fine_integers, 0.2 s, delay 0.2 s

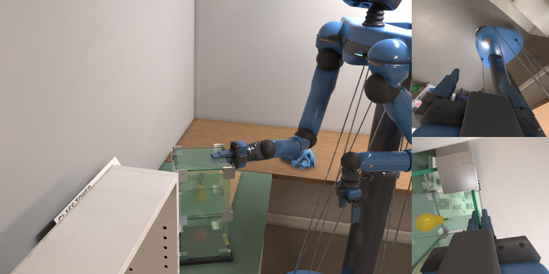R 642 145 394, 96 27 1, -1 1 100, 9. L 118 217 171, -12 0 -99, 0 -100 0, 94. Base. Camera 860 1452 1060, -13 -91 -40, -99 13 2
64164,14533,39403,10519,14042,14083,922,11841,21659,17134,31344,74,-1857,9400,0,0,0

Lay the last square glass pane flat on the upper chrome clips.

64165,14523,38669,10455,13982,14118,0,11796,21640,17144,31343,74,-1849,9400,-12,-12,-1
